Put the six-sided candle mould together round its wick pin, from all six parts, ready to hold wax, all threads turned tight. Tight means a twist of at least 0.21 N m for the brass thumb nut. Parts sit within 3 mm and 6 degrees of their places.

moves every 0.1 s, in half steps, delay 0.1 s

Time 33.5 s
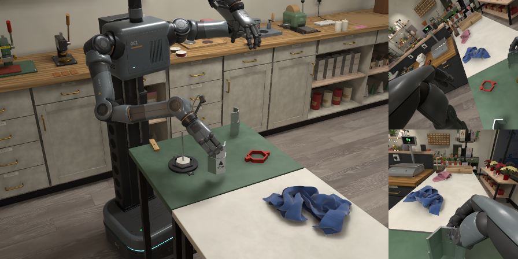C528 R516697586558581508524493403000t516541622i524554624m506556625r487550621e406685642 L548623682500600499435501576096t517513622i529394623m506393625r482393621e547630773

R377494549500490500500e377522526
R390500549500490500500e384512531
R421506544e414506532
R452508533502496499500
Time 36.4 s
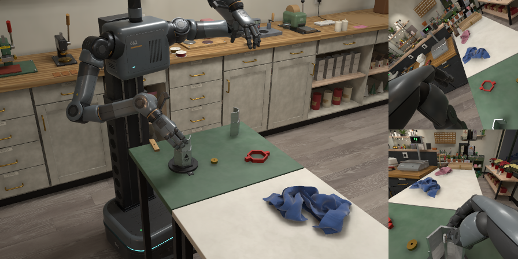C528 R486702603556581514532494405000t517541622i524554624m506556625r487550621e371692655 L548623682500600499435501576096t517513622i529394623m506393625r482393621e547629773

R498504501
R498502501
hold
hold
hold
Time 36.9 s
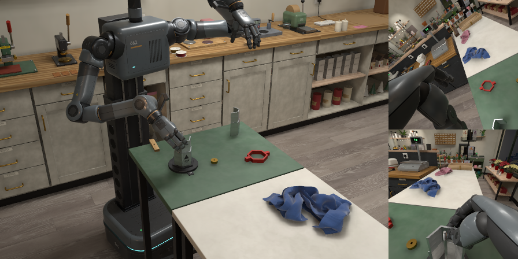C528 R485703603557581514532494405000t517541622i524554624m506556625r487550621e371692656 L548623682500600499435501576096t517513622i529394623m506393625r482393621e547629773

hold
R500500500
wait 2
R500502500t504518492i499488495m500493496
Rt500500501i500499500m500499500
Rt500499500i500501500m500501500r500501500
Rt500499500i500502500m500502500r500502500
R502502499t500499499i500502500m500502500r500503500
Rt500498499i500503500m500503500r500504500
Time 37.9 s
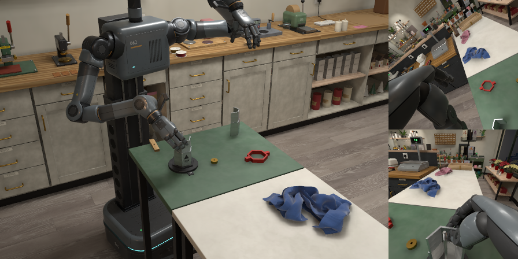C528 R485703604557581514532494405002t517538623i524556625m506557625r487551621e371692656 L548623682500600499435501576096t517513622i529394623m506393625r482393621e547629773

Rt500494500i500505500m500505500r499508500
Rm500503500r499509500
hold
hold
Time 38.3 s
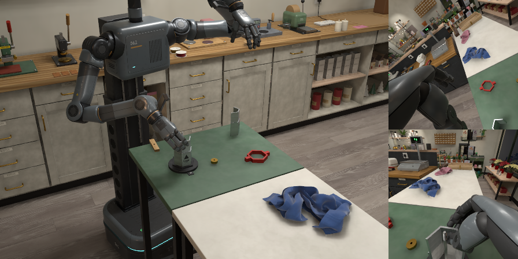C528 R486703603557581514532494405011t517533623i525561625m506562625r486558621e371692656 L548623682500600499435501576096t517513622i529394623m506393625r482393621e547629773

R500492500
R500478497
R500460497
R499442498
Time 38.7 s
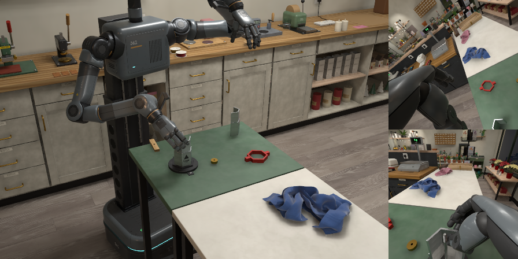C528 R486701603557581514532494405013t517532623i525562625m506562625r486562621e371692655 L548623682500600499435501576096t517513622i529394623m506393625r482393621e547629773

R508440511t500496501i500504500m500504500r500504500
R523456531
R540472557500502500500
R559480583500506500500m500501500e555514507
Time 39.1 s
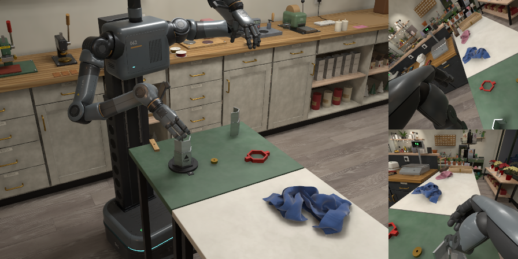C528 R488690606557581514532494405019t517530624i525564625m506565625r486565621e375691651 L548623682500600499435501576096t517513622i529394623m506393625r482393621e547629773

R571488599500506500500e568516512
R576492606500506500500e579516519
R576496606500508500500e582514524
R574500607500508500500e583510528
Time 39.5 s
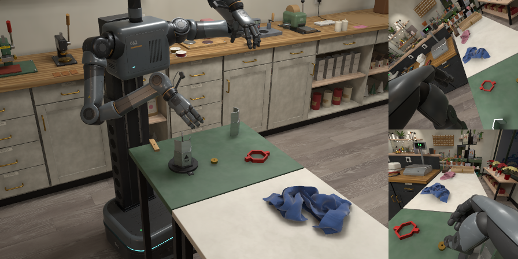C528 R502687625557581511527494404021t517528624i525565625m506566625r486566621e389694654 L548623682500600499435501576096t517513622i529394623m506393625r482393621e547629773

R574504607500508500500e582500524
R574504607500508500500e582480494
R574508607500508500500e585460467
R573514605503506500500e591450465
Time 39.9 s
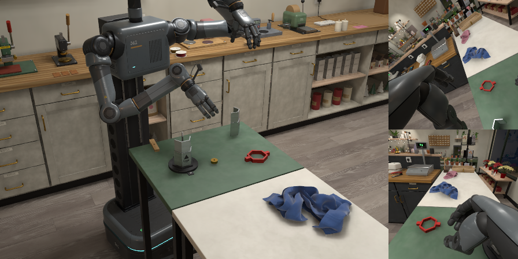C528 R518688649558581506521493402021t517528624i525565625m506566625r486566621e407694657 L548623682500600499435501576096t517513622i529394623m506393625r482393621e547629773

R571520599503506500500e589460499
R566526593500506500500e580478538
R553528578500504500500e557490547
R533528551
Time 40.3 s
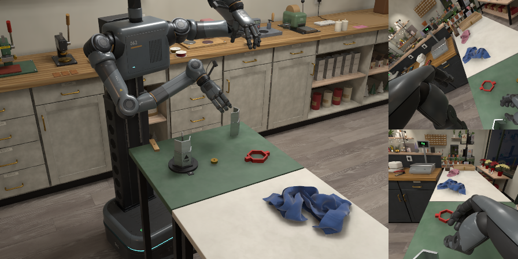C528 R534692670558581503515493401021t517528624i525565625m506566625r486566621e426686657 L548623682500600499435501576096t517513622i529394623m506393625r482393621e547629773

R514522522
R502512503502500499500
hold
hold
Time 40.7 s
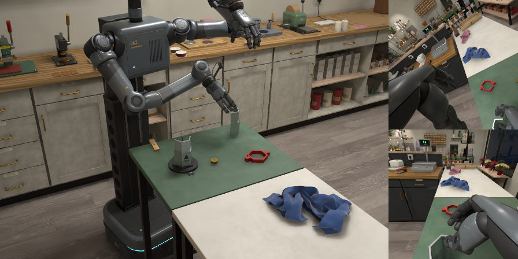C528 R539697677558581502514493401021t517528624i525565625m506566625r486566621e430685662 L548623682500600499435501576096t517513622i529394623m506393625r482393621e547629773

hold
hold
R503516498498500501500
R505536496500502503500
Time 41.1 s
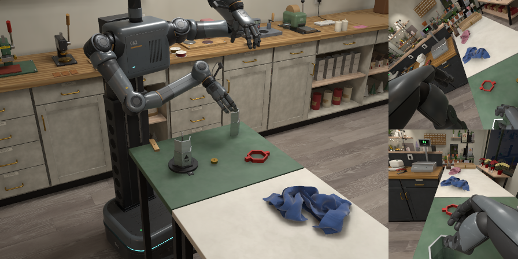C528 R539697677558581503514493401021t517528624i525565625m506566625r486566621e430685662 L548623682500600499435501576096t517513622i529394623m506393625r482393621e547629773

R503544498
R502540499
R500526500
hold
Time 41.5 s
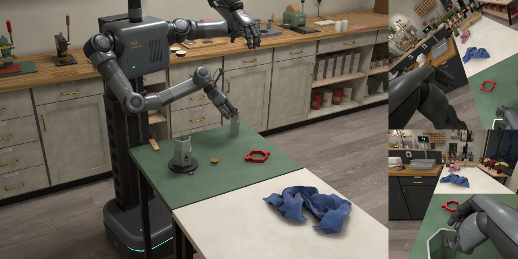C528 R539705676557582502513493401021t517528624i525565625m506566625r486566621e429687663 L548623682500600499435501576096t517513622i529394623m506393625r482393621e547629773

hold
Rt500504500i500497500m500497500r500497500
Rt500507500i499494500m500494500r500495500
Rr500495500
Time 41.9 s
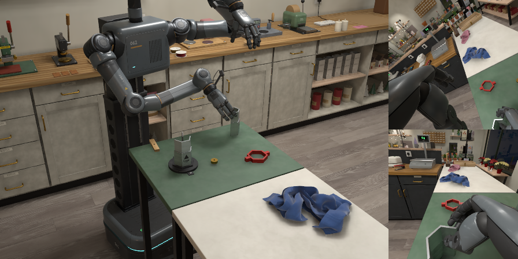C528 R539706676557582502513493401018t517530624i525564625m506564625r486564621e429687663 L548623682500600499435501576096t517513622i529394623m506393625r482393621e547629773

Rt500506500i499494500m500494500r500495500
Rt500506500i499494500m500494500r500495500
Rt500506500i499494500m500494500r500495500
Rt500506499i499494499m500500499r500495500
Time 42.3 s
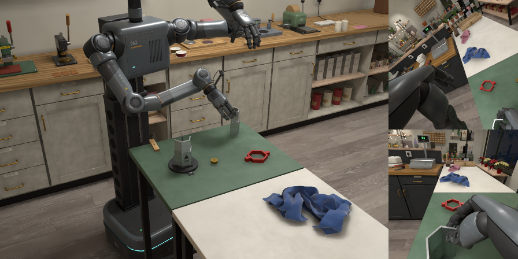C528 R539706676557582502513493401003t517537624i524557625m506557625r486558621e429687663 L548623682500600499435501576096t517513622i529394623m506393625r482393621e547629773

Rt502515494i499492496m500496497r501493500
Rt504529485i499485492m500492495
Rt506538478i498478489m500487494
Rt506536479i498478489
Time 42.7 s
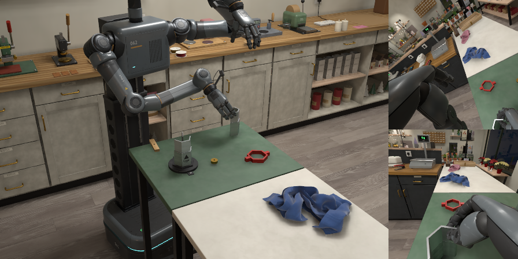C528 R539706676557582502513493401000t516541623i524555624m506557624r487551621e429687663 L548623682500600499435501576096t517513622i529394623m506393625r482393621e547630773

Rt507534480
Rm500486493
hold
R500496500
hold
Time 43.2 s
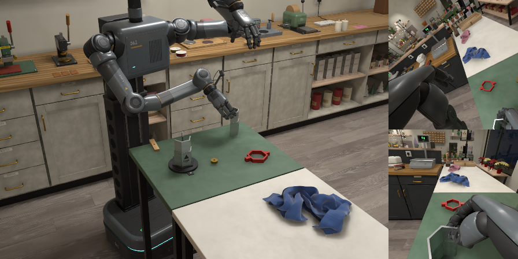C528 R539706676557582502513493401000t515542622i524555624m506557625r487550621e429687663 L548623682500600499435501576096t517513622i529394623m506393625r482393621e547629773

hold
hold
R496486498500498500500
R491474492500494500500e495496479
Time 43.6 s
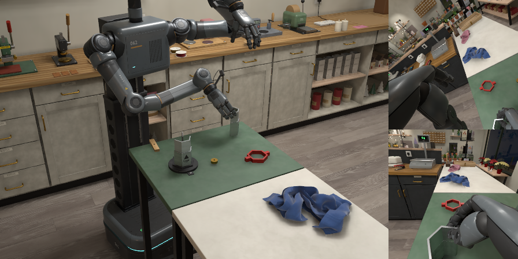C528 R540706676557582502513493401000t515542622i524555624m506557625r487550621e429687663 L548623682500600499435501576096t517513622i529394623m506393625r482393621e547629773

R474470472500480500500e463498450
R454472452500464500500e428502426
R444478442502450499500e403496413
R443484440502442499500e393482410
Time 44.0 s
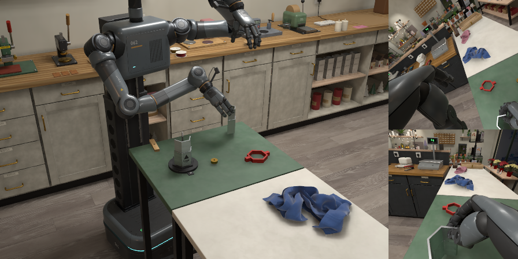C528 R535700671556582510528493404000t515542622i524555624m506557625r487550621e421687654 L548623683500600499435501576096t517513622i529394623m506393625r482393621e547629773

R448488444499440498500e397466415
R452492449500440500500e405448419
R457494452500438500500e419430421
R460494453502438499500t509533481
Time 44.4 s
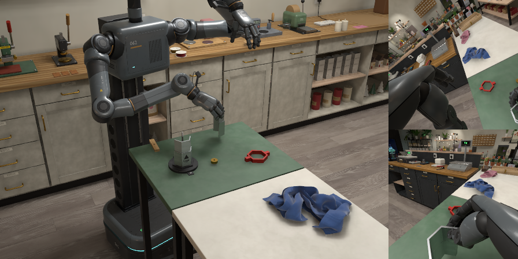C528 R523698659547582533566493425000t515542622i524555624m506557625r487550621e400680635 L548623682500600499436501576096t517513622i529394623m506393625r482393621e547629773

R461496454503442500500
R465496456503444500500
R468498457501448502500
R472498459501454502500e502420469
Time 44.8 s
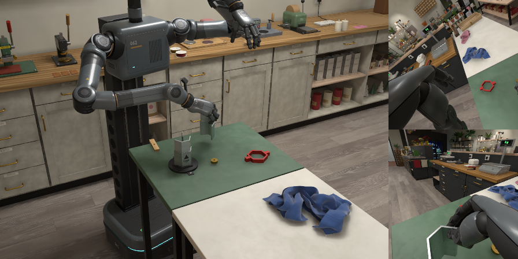C528 R514697651528581551592494461000t516542623i524555624m506557625r487550621e389660621 L548623682500600499436501576096t517513622i529394623m506393625r482393621e547630773

R472498459501454502500e509458486
R471498457501446502500e522488496
R465496453500440503500
R464498455501438502500
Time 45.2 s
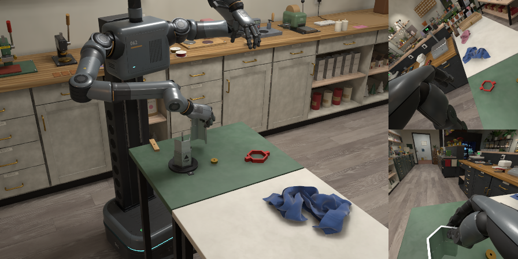C528 R507697642507581558600494496000t516542623i524555624m506557624r487550621e390649616 L548623682500600499435501576096t517513622i529394623m506393625r482393621e547629773

R461500451501438502500
R460500450501438502500
R458500447500438503500
R456504441501440504500
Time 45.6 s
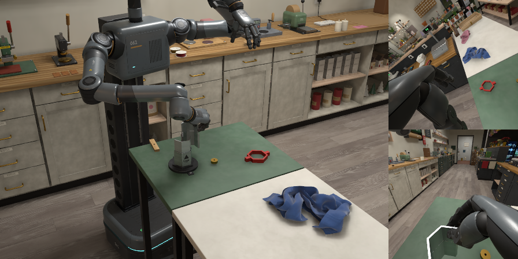C528 R497696632481581556591493540000t516542623i524555624m506557624r487550621e401651618 L548623682500600499435501576096t517513622i529394623m506393625r482393621e547629773

R459506441499448506500
R471506451498462504500
R484504465500476503500
R492502483i498477488
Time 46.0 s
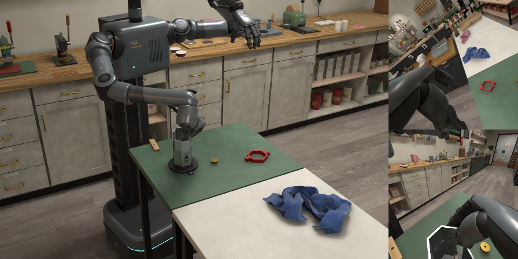C528 R489697620462581545571494570000t516542623i524555624m506557624r487550621e415648620 L548623682500600499435501576096t517513622i529394623m506393625r482393621e547629773

Rr500497498
hold
R499500498
Rr500497499
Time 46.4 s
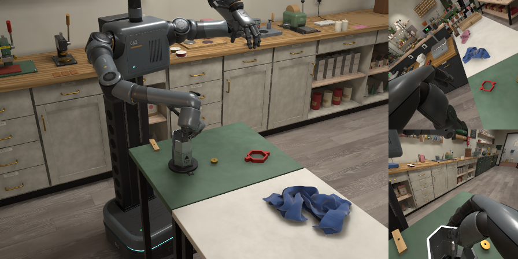C528 R488698618460581544568494574000t516542623i524555624m506557624r487548620e419648621 L548623682500600499435501576096t517513622i529394623m506393625r482393621e547629773

hold
R498500501500498503500
R499498508r500501500
R502498516500498503500
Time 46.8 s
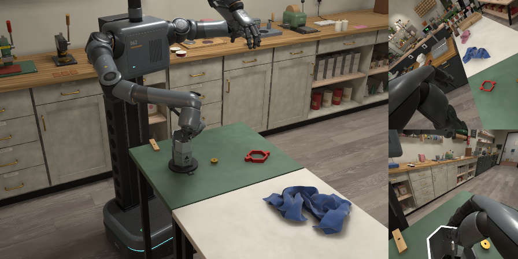C528 R488698618459580543567495574000t516542623i524555624m506557624r488546619e419647621 L548623682500600499435501576096t517513622i529394623m506393625r482393621e547629773

R506498515498498504500
R511498512r500498499
R517498502500500503500
R518498494
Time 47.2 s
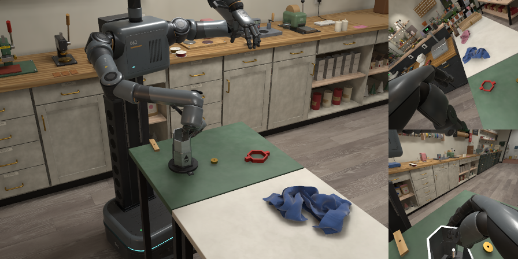C528 R489698621457580542566497575000t516542623i524555624m506557624r487547619e420648622 L548623682500600499435501576096t517513622i529394623m506393625r482393621e547629773

R512498486498500501500
R505500484
R500500487
Rm500485492r500501501
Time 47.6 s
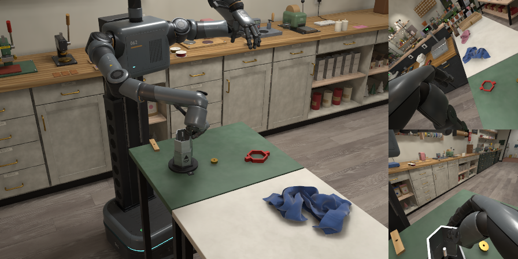C528 R492698618456579542566498575000t516542623i524555624m506557624r488545618e426646624 L548623682500600499435501576096t517513622i529394623m506393625r482393621e547629773

R498498501
hold
Rr500502501
R499498498
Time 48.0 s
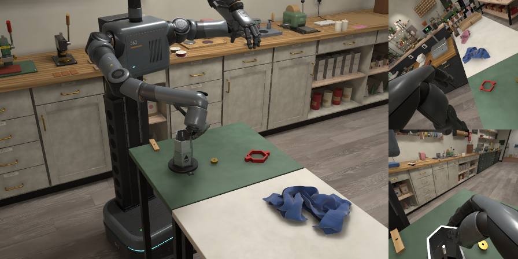C528 R492698618456580541566498575000t516542623i524555624m506557624r488546619e426646624 L548623682500600499435501576096t517513622i529394623m506393625r482393621e547629773

R498500497501500502500
R496500495
R496502495501500502500
R496504495
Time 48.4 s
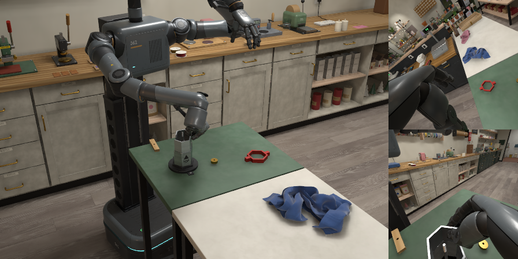C528 R491698617455579542566498575000t516542623i524555624m506557624r487547620e427646625 L548623682500600499435501576096t517513622i529394623m506393625r482393621e547629773

R499506496
R500506497497500500500
R500506500
R499508498500500500500
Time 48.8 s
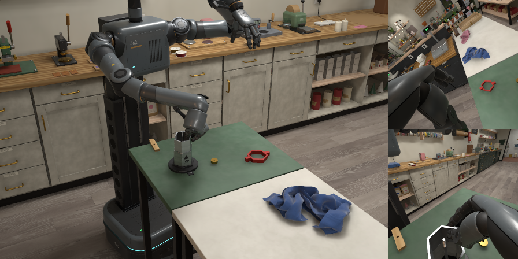C528 R491699616455579542566498575000t516542623i524555624m506557624r487547620e428646625 L548623682500600499435501576096t517513622i529394623m506393625r482393621e547629773

R499510498502500499500
R499508498502500499500
R499508498
R499506498502500499500
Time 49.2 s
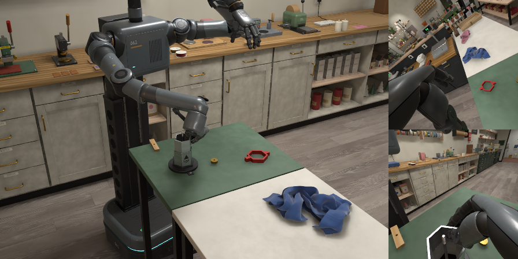C528 R491701616456579542566497575000t516542623i524555624m506557624r487547620e429647626 L548623682500600499435501576096t517513622i529394623m506393625r482393621e547629773

hold
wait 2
R500502500t506524489i499483492m500490495
Rt502507498i500495498m500497499
Rt500499500i500501500m500501500r500501500
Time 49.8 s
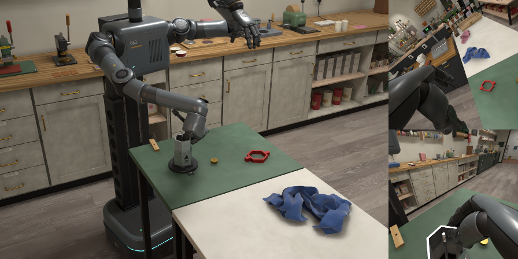C528 R491702616457579543566496575000t517542623i524555624m506557624r487547620e430647627 L548623682500600499435501576096t517513622i529394623m506393625r482393621e547629773

Rt500499500i500502500r500502500
Rt500499499i500502500m500502500r500503500
Rt500499500i500502500m500502500r500503500
Rt500494500i500505500m500506500r499508500
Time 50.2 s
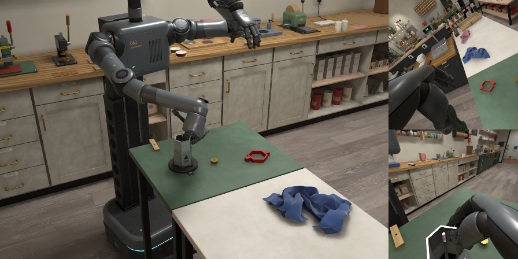C528 R490702616457579543566496575003t517539623i524557625m506558624r487549620e430647627 L548623682500600499435501576096t517513622i529394623m506393625r482393621e547629773

Rt500493500m500504500r499509500
Rt500493500m500501500r499510501
Rt500497500i500501500
R500496500 L500502497t500497501i500503501m500503500r500503500
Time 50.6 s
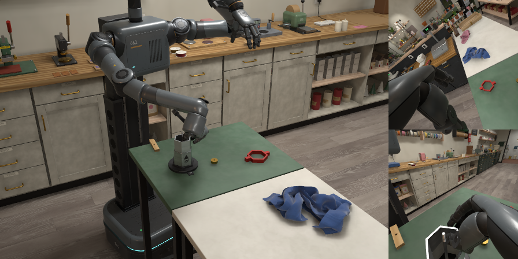C528 R491702616456579543566496575014t517532623i525562625m506563624r486559620e430647627 L548623682500600499435501576096t517513622i529394623m506393625r482393621e547629773

R501484502 L504512485t500495501m500502500r500505500e501490502
R502468503e485484486 L509524466500498500500t500481504i499510503m500506501e501484494
R501448502 L516544438500496500500t500497501i500502501m500501500e508500467
R495432496500502500500 L522562416500494500500t500503500m500502500
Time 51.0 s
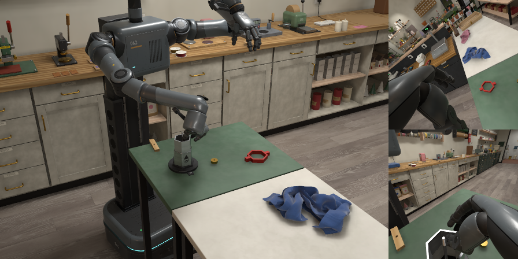C528 R491699616456579543566496575014t517531623i525562625m506562624r486562621e428646625 L549625679500600500435500576092t517506624i529398625m506396625r482398621e548628773

R474434482498504497500 L527578403500492500500
R449442465494508492500 L528584400499490498500
R422454448489512488500 L523590403499490498500
R403460440485514486500e376478470 L520592410499490498500
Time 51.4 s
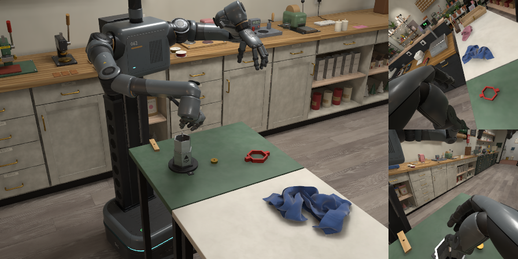C528 R486685612460582542569496573014t517531623i525562625m506562624r486562621e416642618 L555641659500600500431500572093t517508623i528400625m506398625r482398621e549634758

R395468436482516483500e371474481 L519600419499488498500e486550438
R398474436480518483500e374474494 L520608426499488498500
R399480435477518482500e378474506 L518616434499488498500
R399482435475518483500 L518620444499488498500
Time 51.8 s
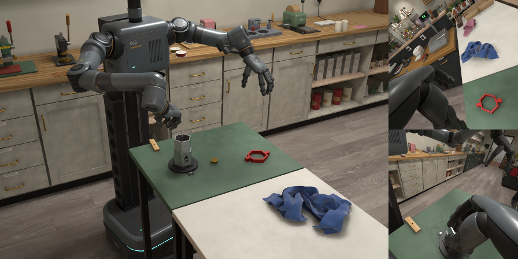C528 R465678598475591533576497564014t517531623i525562625m506562624r486562621e388637614 L559662641500600501425500566093t517508623i528400625m506398625r482398621e547643744

R398484436475518483500 L514624455497488500500
R398486436476520485500 L510628463497488500500
R395490436476518488500 L507630472500490500500
R398494436476516488500e427458536 L505630479500490500500e472544479
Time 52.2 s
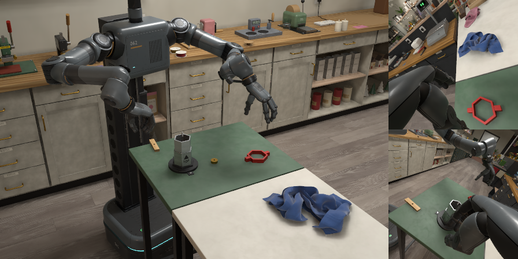C528 R443675584491598518585498553014t517531623i525562625m506562624r486562621e365630619 L563688630500600500420500560093t517508623i528400625m506398625r482398621e542653736

R404498437480514490500 L505628486499492498500e472542483
R413504443484512495500 L504618492499494498500e472540486
R437508459489508496500 L500588497e478532491
R462510476493504498500 L500556500498496501500e486520495
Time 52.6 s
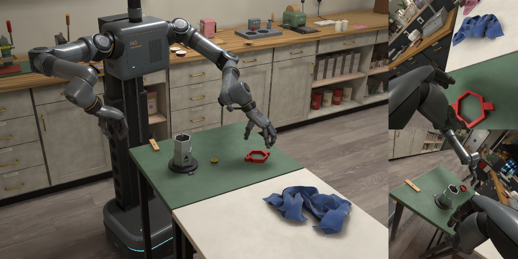C528 R423675570499600503590500544014t517531623i525562625m506562624r486562621e352623626 L564714626500600501416500555093t517508623i528400625m506398625r482398621e536662731

R484506489 L501526502
hold
R501500502
hold
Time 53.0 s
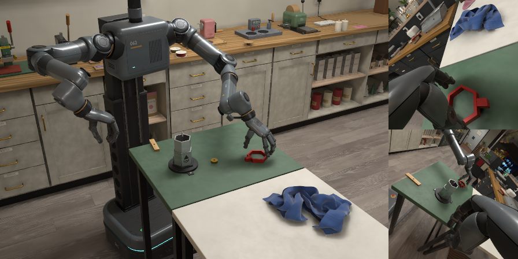C528 R418676566500600500591500542014t517531623i525562625m506562624r486562621e351622627 L564722626500600500416500553093t517508623i528400625m506398625r482398621e534664730

hold
hold
R500500500
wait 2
L500510497499500498500t500497501i500501500m500503500r500503500
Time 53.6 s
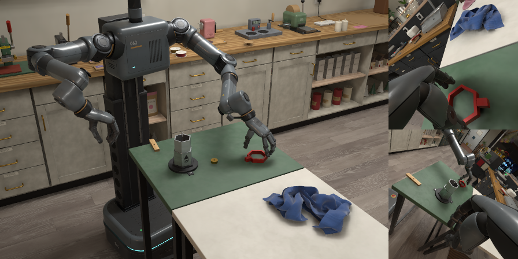C528 R418676567500600500591500542014t517531623i525562625m506562624r486562621e351622627 L564722626500600500416500554093t517508623i528400625m506398625r482398621e534664731

L501522494t500494501i500499500m500501500
L499528496t500488502i500503501m500502500
L500524497t500499500i500498499m500500499
L500516500t500496501i501500500m500502500
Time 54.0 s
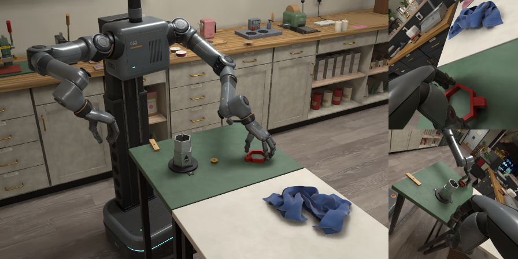C528 R418676567500600500591500542014t517531623i525562625m506562624r486562621e351622627 L564726625501600500416501554083t517500625i528402626m506400625r483401621e532666729

Lt500506499i500497498m500501500
Lt500504499
R500500500 Lt500502499m500503500r500503500
Lt500497499i500502498m500505500r500505500
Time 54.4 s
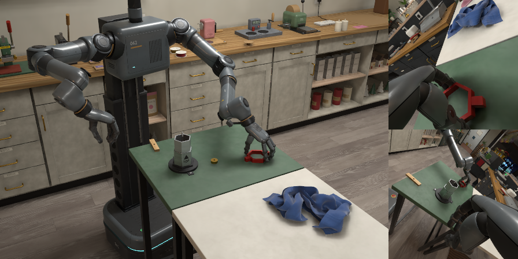C528 R418676567500600500591500542014t517531623i525562625m506562624r486562621e351622627 L564728625501600500416501554086t517504624i528403626m506401625r483401621e532666729

Lt500496500i500506498m500505500r500505500
Lt500496500m500505500r500505500
Lt500495500i500497499m500502500r500504500
Lt501479501i500504502m500506500r500504500
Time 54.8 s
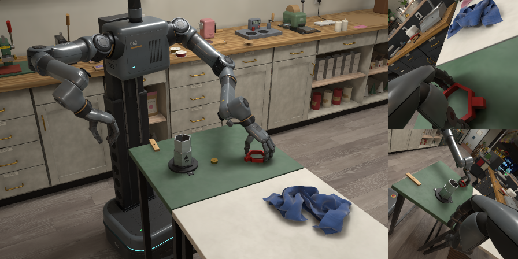C528 R418676566500600500591500542014t517531623i525562625m506562624r486562621e351622627 L564728625501600500416501554077t517501624i528408624m506407624r483407621e532666729

Lt501466498i499515502m500510500
Lt501466497i499517501m500512499
Lt502468496i499518501m500515499r500501500
Lt503467496i499519501
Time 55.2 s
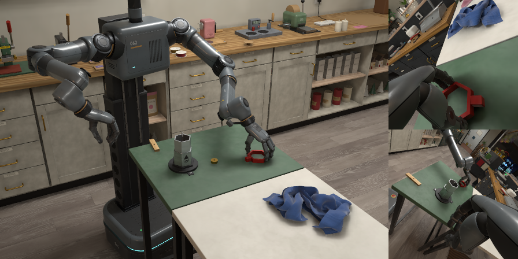C528 R418676566500600500591500542014t517531623i525562625m506562624r486562621e351622627 L564728625501600500416501554072t516495624i528406625m506406625r484410621e532666729

Lt504468496
L500496500t504469496
L500482500500502500500
L497460500499506498500t503471497i499517501
L489430498500518500500t503472498i499516501m500514499
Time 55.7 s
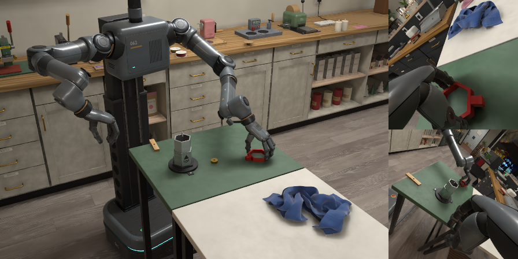C528 R418676566500600500591500542014t517531623i525562625m506562624r486562621e351622627 L564725625501600499416501554072t516495624i528407626m506406625r484411621e532666729

L478406497500530500500t503474498i499515501m500513499e532462523
L458398494500540500500t503475498i499514500
L441406491501548502500
L428420486501552502500t502476498m500512499
